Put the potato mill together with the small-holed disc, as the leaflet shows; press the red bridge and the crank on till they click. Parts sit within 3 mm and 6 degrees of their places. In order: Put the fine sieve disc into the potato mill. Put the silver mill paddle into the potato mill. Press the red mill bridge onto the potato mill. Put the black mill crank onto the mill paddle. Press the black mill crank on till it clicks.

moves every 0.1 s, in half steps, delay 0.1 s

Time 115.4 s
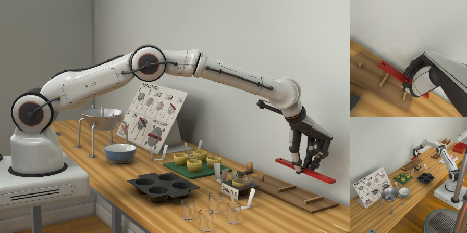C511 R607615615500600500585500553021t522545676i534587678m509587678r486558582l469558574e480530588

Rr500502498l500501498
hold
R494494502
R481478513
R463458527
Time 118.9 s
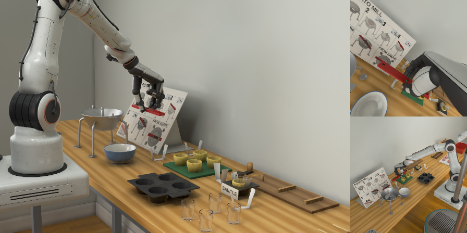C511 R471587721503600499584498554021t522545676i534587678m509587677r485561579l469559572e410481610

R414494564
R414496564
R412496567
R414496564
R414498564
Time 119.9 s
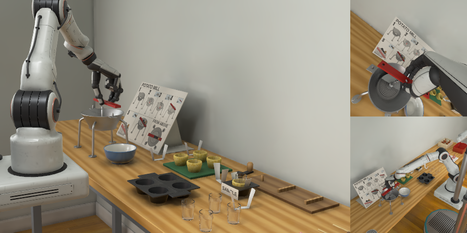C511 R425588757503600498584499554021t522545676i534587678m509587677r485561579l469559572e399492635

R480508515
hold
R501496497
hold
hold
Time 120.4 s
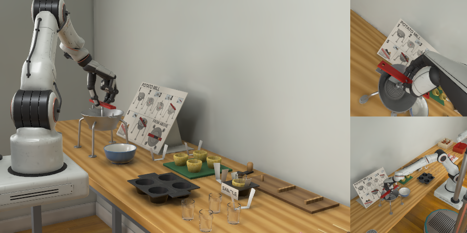C511 R421589760502600499584499554021t522545676i534587678m509587677r485561579l469559572e397495639

hold
R501498496
R503498495
R503498495
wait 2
R501506497
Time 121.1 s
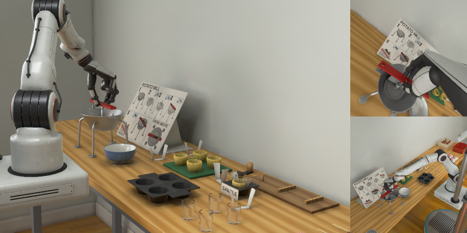C511 R421590760502600499584499554021t522545676i534587678m509587677r485561579l469559572e397495639

R504514499499498503500
R504518499
R501516497501500502500
R499514496
R501512497t500517495
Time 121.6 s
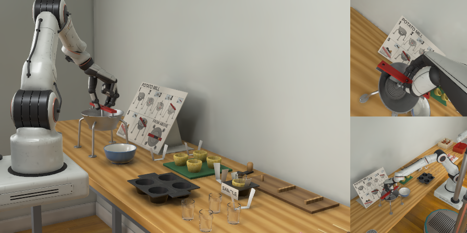C511 R422594760501600498584500555021t522545676i534587678m509587677r485561579l469559572e398496640

R501506497
hold
hold
R499502498t501522493i498490497m499487494r500500501l501500501
R499506498t503537485i497483494m499480490
R499510498t504547480i496478492m498475488
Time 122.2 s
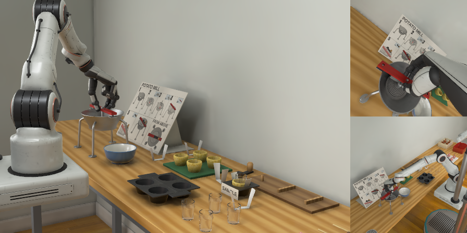C511 R422596760501600499584500555020t521545676i534587677m509586677r485561579l469559572e398496640

R501510497t504547479
R501510497m498475488r500501499
R501512496l500500499
R501520496
R501528497
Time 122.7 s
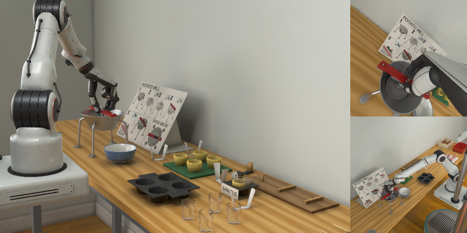C511 R422598760501600499584500555019t521545676i533586677m509585677r486561580l469560573e398497641

R501534496t506548478i497478491m498478489
R501540496
R501540496
hold
R501538496
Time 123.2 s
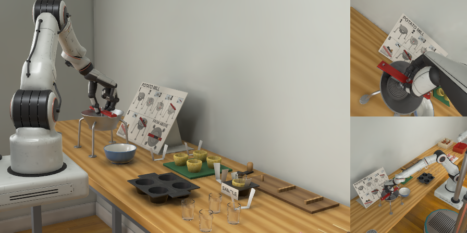C511 R422598760501600500584499555019t521544676i533585676m509584676r486561580l468559572e398497641

hold
R501536496
R500528494
R500516494
R501508496
R501498496
R501494496
R501490496
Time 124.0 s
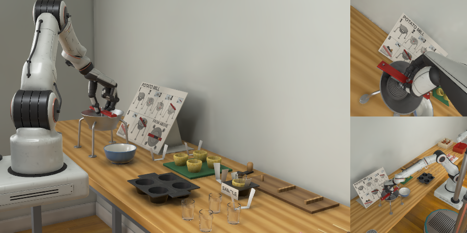C511 R422598760501600499584500554019t521544676i533585677m509585676r486561580l468559572e398497641

hold
hold
R501492496t502526492i498489497m499489496
Rt499500500i500499500m500499500
R501494496t500499500i500501500m500501500
Rt500499499i500501499m500501499
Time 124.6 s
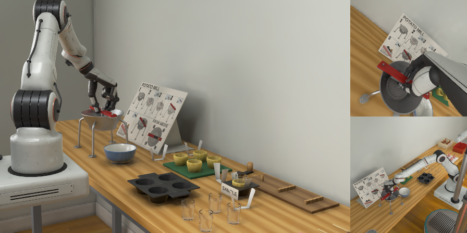C511 R422598760501600499584500555022t521543677i533586677m509586677r486561580l468559572e398497641

Rt500499499i500502499m500502499
Rt500498500i500502500m500502500
Rt500492500i500510501m500509501r500497504l501498504
Rt500494500i500509501r500498504
Rt500497500i500506501r500497510l501497508
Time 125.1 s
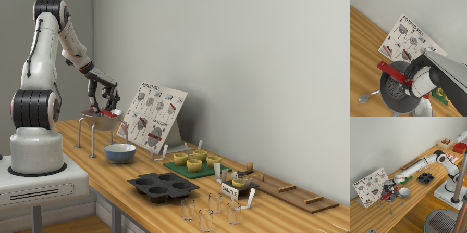C511 R422597760501600499584500555035t521537676i533594677m509593677r486560582l469558574e398496641

Rl500499505
R499498498r500500505l501499503
Rr500500503l501500502
R501494497t500501500i500499500r500499504l501499505
R510472492500496500500r500500503l500500502
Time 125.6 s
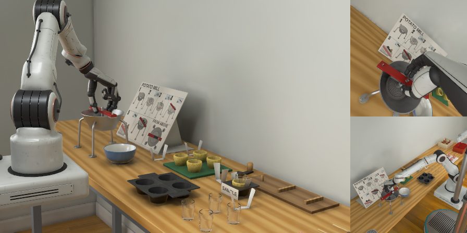C511 R422597760501600499584500555039t521536676i533597678m509596678r486558591l469556581e398497641

R525450486499492498500r500500502l500500502
R551440471499486496500l501500501
R571450460496482495500
R586462453496478493500
R591474451495476491500
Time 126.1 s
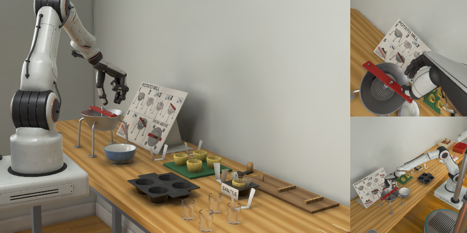C511 R434585754504600497577499564038t521537676i533596678m509596678r486558594l470555584e401491633

R591482451496476493500
R593488451498474492500
R595492448499474492500
R592496447499476490500
R593498449499478490500
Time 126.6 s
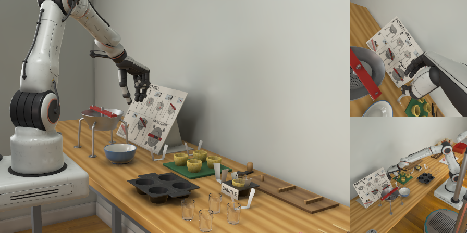C511 R460582740513599496558496581038t521537676i533596678m509596678r486558594l470555584e409484620

R593502449498478492500
R593506449499476492500
R589506450499476492500
R580506455499480492500
R573506459500482494500
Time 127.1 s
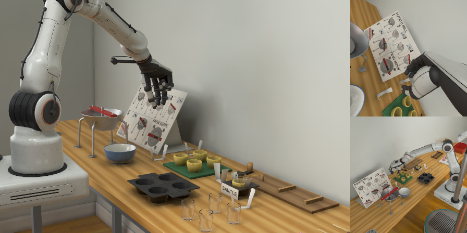C511 R486584728521598499539493592038t521537676i533596678m509596678r486558594l470555584e415483613

R565508462500484494500
R565508462502484493500
R563508462502484493500
R565510462502484493500
R569512461500482494500
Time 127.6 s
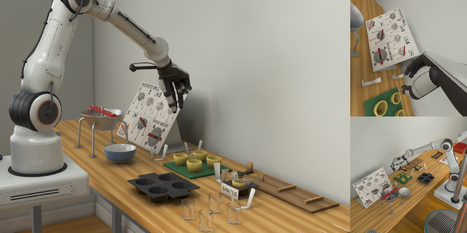C511 R504586718526596503524491597038t521537676i533596678m509596678r486558594l470555584e421484611

R573514459501482496500
R578516456503482495500
R587520451504480492500
R591524449503478491500
R593526449502480493500
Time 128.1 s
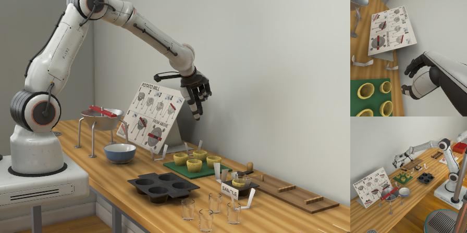C511 R526591707531595509506488599038t521537676i533596678m509596678r486558594l470555584e433488611

R591528449502480493500
R589530450504482492500
R589536450504484492500
R587540451503484495500
R586544453503486495500
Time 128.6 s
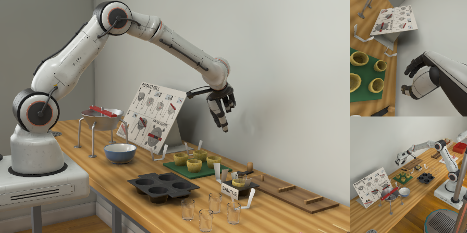C511 R551600695534593517487486598038t521537676i533596678m509596678r486558594l470555584e452499611

R582548454503488495500
R575556459
R566564464501496497500
R546562474
R525552486
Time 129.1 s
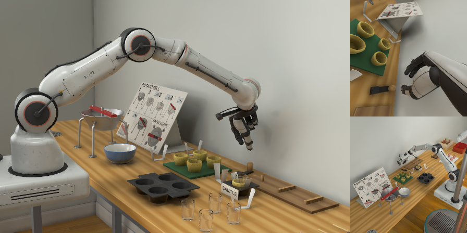C511 R573618684533592522478485596038t521537676i533596678m509596678r486558594l470555584e472521609

R509530495
hold
hold
hold
hold
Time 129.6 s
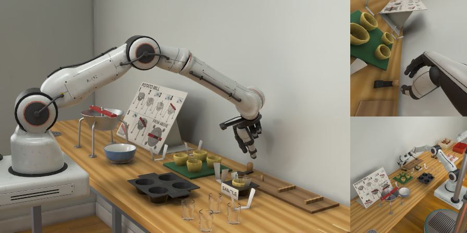C511 R574622683534591522478485597038t521537676i533596678m509596678r486558594l470555584e474524609

hold
hold
R496498501
hold
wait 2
R499520496500502500500
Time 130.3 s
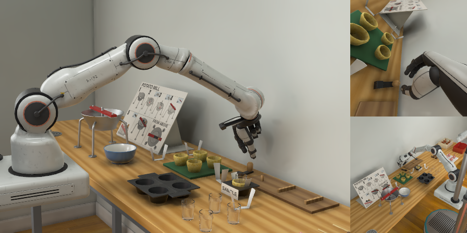C511 R574622683534591522478485597038t521537676i533596678m509596678r486558594l470555584e474524609

R500540494
R500548494
R499540496
R497534499
R497532499
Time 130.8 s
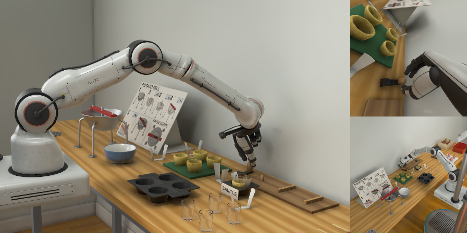C511 R574631683534592521479485597038t521537676i533596678m509596678r486558594l470555584e476528609

R497518499
R497504499
hold
hold
R499500498t500502500i500497500m500498500
R499502498t500504500i500495500m500495500
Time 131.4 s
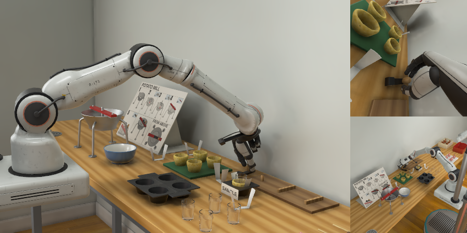C511 R574635682534591521479485597038t521537676i533596678m509596678r486558594l470555584e477530610

Rt500504500i500495500
Rt500504500i500494500m500495500
Rt500504500i500495500m500495500
Rt500504500i500494500
Rt500504500i500494500m500495500
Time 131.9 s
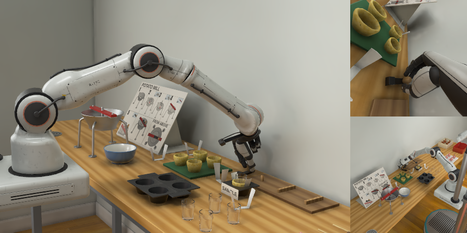C511 R574636682534591521479485597025t521542676i533588678m509590678r486558594l470555584e477530610

Rt500504500i500494500m500495500
Rt500501500i500494500m500495500
Ri500498500m500499500
R499498498t500507498i500497498m500498498r500500498l500500499
R499486498t501514496i499496497m500496497r500500496l500500496
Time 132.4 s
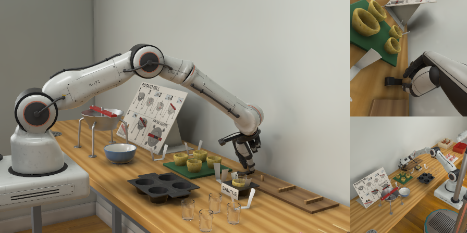C511 R574636682534591521479485597018t521544677i534581679m509585679r486558594l470555584e477530610

R497474499t501516495i499494497m500494497r500500496l501501496
R497460499r500500496l501501496
R497454499t501514496m500494498r500500496l501501496
R500440500r500500496
R498434501r500501496l500501497
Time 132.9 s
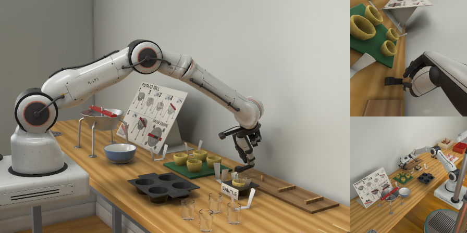C511 R574629682535591521479485597015t522547676i534581677m509585677r486557588l470557579e475526609

R498440501r500501496l500501497
R497456499
R499476498501500502500r499501496l500501497
hold
hold
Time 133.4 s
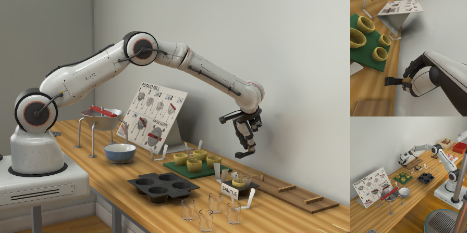C511 R574616682534591521479485597015t522547676i534581677m509585677r486558583l470558574e472521608

Rr500502498l500501499
R496492499
R487470504500506500500
R474444511500512500500
R449428523500520500500
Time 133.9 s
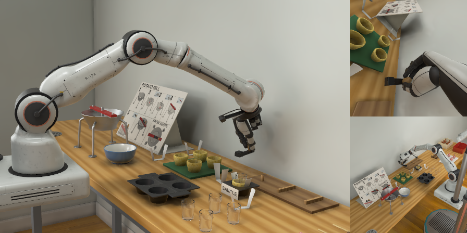C511 R573614683534592521481485597015t522547676i534581677m509585677r486560580l469559572e471518608

R426430532500528500500
R412440539497536499500
R408452541497538499500
R408460541498536501500
R415468536498534501500
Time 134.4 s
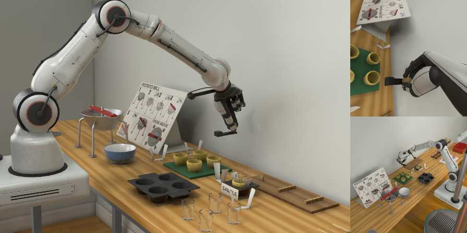C511 R552596692539591509512485598015t522547676i534581677m509585677r486560580l469560572e443492609

R436476529498526501500
R459486517500516500500
R475492508500510500500
R477494507498508501500
R478490509498506501500
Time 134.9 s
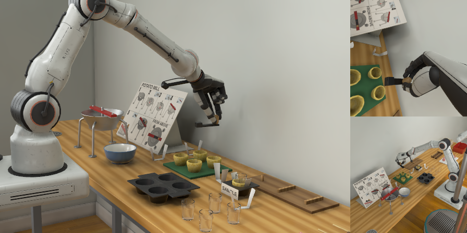C511 R540592697540592501530486594015t522547676i534581677m509585677r486560580l469560572e434488610

R477494507500508500500
R477494506500508500500
R477492507500508500500
R479490507500510500500
R479494507500510500500
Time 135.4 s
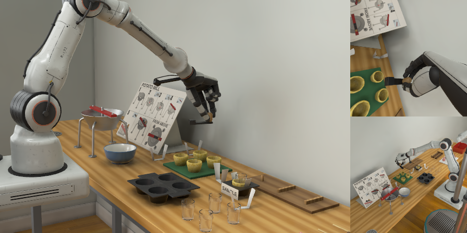C511 R534590700540591498537486592015t522547676i534581677m509585677r486560580l469560572e430486610

R479494507500508500500
R481494506500506500500
R483492506500508500500
R483494506500508500500
R481494506498508501500
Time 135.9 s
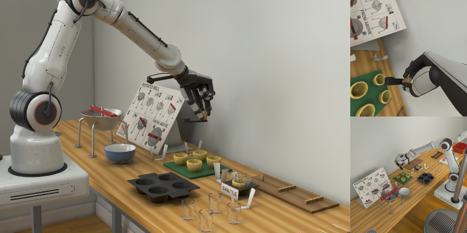C511 R529589703540592495543486589015t522547676i534581677m509585677r486560580l469560572e426485610

R481494506498508501500t502514496m499493497r499501499
R481492506500508500500
R481494506500508500500
R481494506500508500500
R468492512500512500500
